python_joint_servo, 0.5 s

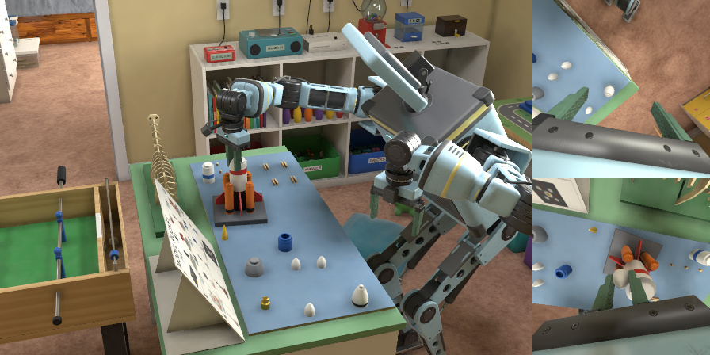R joints 134 26 -84 62 93 -104 -156, 647 -217 208, -1 -1 -100, 23 -97 0, 25. L joints 148 64 -88 120 -70 104 -98, 421 301 239, 0 0 -100, -40 92 0, 110. Torso joints 279. Base. Camera 1272 1357 1096, -37 -79 -48, -91 42 0
right.servo_j([2.339, 0.457, -1.460, 1.090, 1.617, -1.807, -2.731])
right.gripper.move(0.025)
left.servo_j([2.576, 1.115, -1.534, 2.092, -1.216, 1.823, -1.708])
left.gripper.move(0.110)
torso.move(0.279)
base.move(0.000, 0.000, 0.000)

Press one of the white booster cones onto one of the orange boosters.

right.servo_j([2.295, 0.468, -1.509, 1.061, 1.599, -1.728, -2.779])
right.gripper.move(0.000)
left.servo_j([2.581, 1.114, -1.531, 2.090, -1.213, 1.827, -1.708])
torso.move(0.277)
